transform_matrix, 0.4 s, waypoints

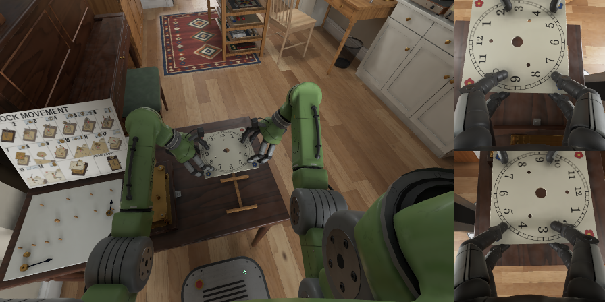R 479 -187 168, -1 52 -86, 100 1 0, 70, tips 18 -43 147, 18 43 147, -18 43 147, -18 -43 147. L 476 -18 167, 0 -52 -85, -100 -1 0, 70, tips 18 43 147, 18 -43 147, -18 -43 147, -18 43 146. Base. Camera 103 -16 750, 55 -12 -82, -21 -98 0
right matrix: -0.007 1.000 -0.006 0.479 0.856 0.009 0.517 -0.187 0.517 -0.002 -0.856 0.168; gripper: 0.070; thumb: 0.018 -0.043 0.147; index: 0.018 0.043 0.147; middle: -0.018 0.043 0.147; ring: -0.018 -0.043 0.147
left matrix: 0.011 -1.000 0.004 0.476 -0.854 -0.011 -0.520 -0.018 0.520 0.003 -0.854 0.167; gripper: 0.070; thumb: 0.018 0.043 0.147; index: 0.018 -0.043 0.147; middle: -0.018 -0.043 0.147; ring: -0.018 0.043 0.146
base: 0.000 0.000 0.000

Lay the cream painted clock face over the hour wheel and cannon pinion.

right matrix: -0.014 1.000 -0.006 0.480 0.853 0.015 0.522 -0.181 0.522 0.002 -0.853 0.169; gripper: 0.067; thumb: 0.019 -0.042 0.147; index: 0.018 0.041 0.147; middle: -0.018 0.044 0.147
left matrix: -0.002 -1.000 0.002 0.476 -0.851 0.000 -0.525 -0.024 0.525 -0.003 -0.851 0.169; thumb: 0.018 0.044 0.146; index: 0.018 -0.042 0.147; middle: -0.018 -0.042 0.146; ring: -0.018 0.043 0.147
base: -0.004 0.003 0.001
